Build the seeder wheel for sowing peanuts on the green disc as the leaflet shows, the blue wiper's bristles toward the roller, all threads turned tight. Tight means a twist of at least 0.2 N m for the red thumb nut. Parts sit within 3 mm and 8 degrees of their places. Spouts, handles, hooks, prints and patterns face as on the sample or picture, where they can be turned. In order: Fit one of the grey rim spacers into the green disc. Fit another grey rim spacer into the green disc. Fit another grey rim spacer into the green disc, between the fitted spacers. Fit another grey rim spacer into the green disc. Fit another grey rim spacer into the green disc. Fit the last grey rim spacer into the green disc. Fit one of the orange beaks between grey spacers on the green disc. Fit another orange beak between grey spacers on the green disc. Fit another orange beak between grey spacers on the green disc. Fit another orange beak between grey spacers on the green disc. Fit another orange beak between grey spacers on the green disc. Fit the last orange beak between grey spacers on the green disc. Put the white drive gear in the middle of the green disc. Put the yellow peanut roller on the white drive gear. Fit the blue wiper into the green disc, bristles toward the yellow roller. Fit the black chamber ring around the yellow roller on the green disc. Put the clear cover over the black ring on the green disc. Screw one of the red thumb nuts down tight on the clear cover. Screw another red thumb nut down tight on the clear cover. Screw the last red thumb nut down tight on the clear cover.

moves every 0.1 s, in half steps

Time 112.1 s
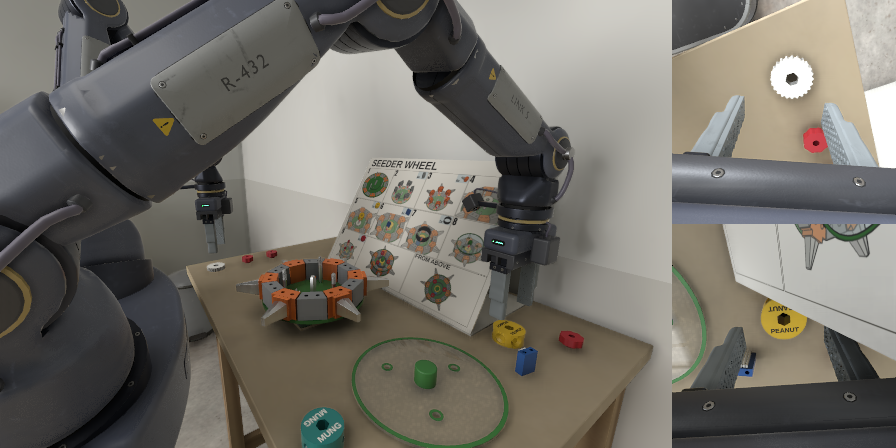C514 R566563357500600500585500553065e506470321 L424563437501600499489501599064e385438418

L485504507
hold
L497500499501498502500
hold
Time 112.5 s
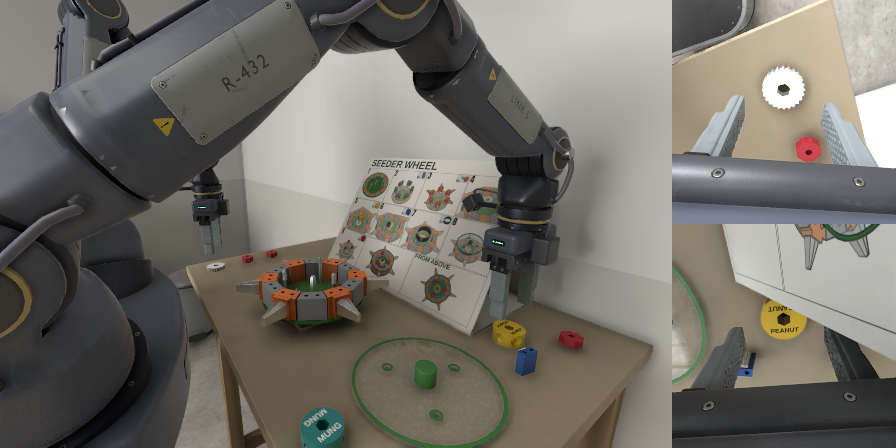C514 R566564357500600500585500553065e506470321 L422563438500600500489500599064e385438418

hold
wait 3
L501498497
hold
hold
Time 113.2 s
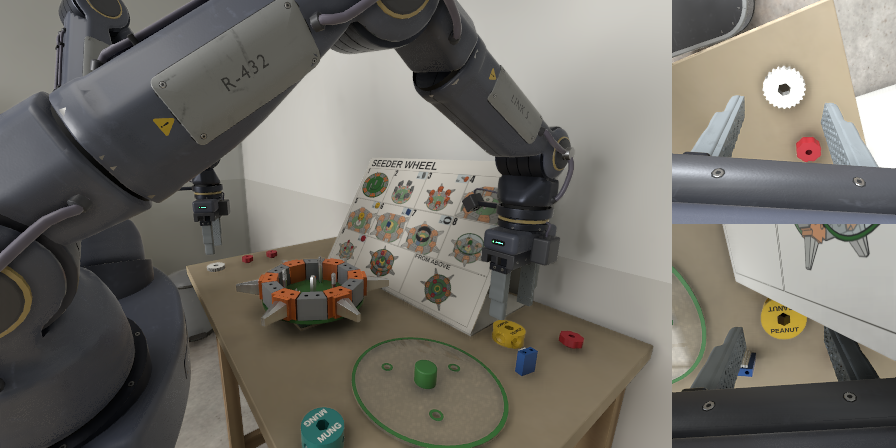C514 R566563357500600500585500553065e506470321 L422563438500600500488500599064e385438419

hold
L497502499
L497506499
L497516499
L499526498
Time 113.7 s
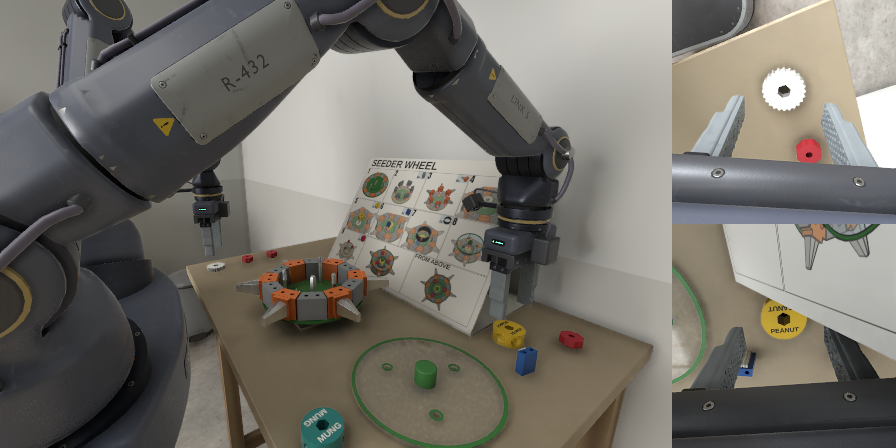C514 R566563357500600500585500553065e506470321 L422565438500600500488500599064e387439420

L499534498
L499538498
L497536499
L497530499
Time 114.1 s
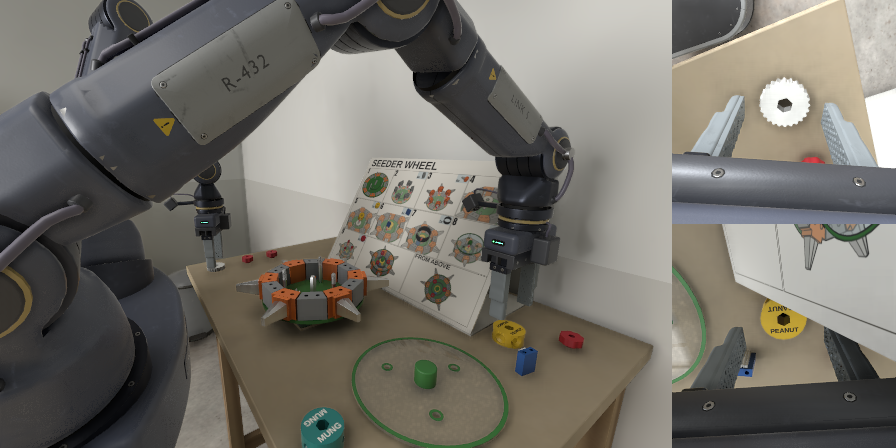C514 R566564357500600500585500553065e506470321 L422572438499600499488500599064e394442426

L499520498
L499510498
hold
hold
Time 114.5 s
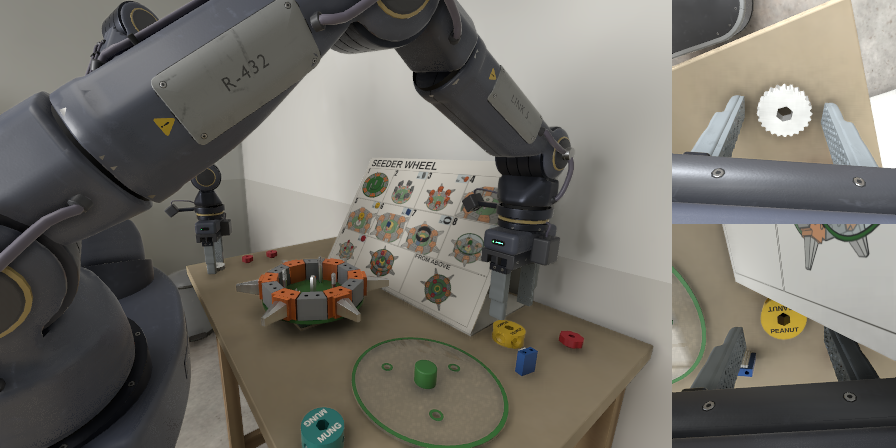C514 R566563357500600500585500553065e506470321 L422576438500600500488500599064e397444429

L499500498500500500460
L499500498500500500460
L498498501500500500460
L498498501
